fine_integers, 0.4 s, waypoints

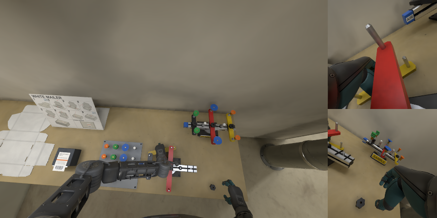R 51 -341 994, 1 0 -100, 97 -25 1, 43, tips 14 18 124, 24 76 126, 6 76 126, -10 40 66. L 290 7 864, 0 1 -100, -98 -18 0, 25, tips 15 -27 124, 24 -67 125, 6 -67 125, -10 -40 65. Base. Camera 219 -3 1796, 40 -2 -92, -5 -100 0
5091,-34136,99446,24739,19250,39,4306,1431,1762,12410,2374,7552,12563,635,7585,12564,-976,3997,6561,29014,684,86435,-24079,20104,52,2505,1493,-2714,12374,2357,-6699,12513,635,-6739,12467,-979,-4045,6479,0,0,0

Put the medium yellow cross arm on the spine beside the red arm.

5090,-34122,99458,24654,19360,29,4295,1443,1739,12411,2406,7493,12561,618,7524,12558,-978,3997,6571,31085,1325,89048,-23974,20192,89,1005,1997,-6587,10658,2128,-4580,11801,544,-4817,11642,-978,-4045,6047,-11,31,-5
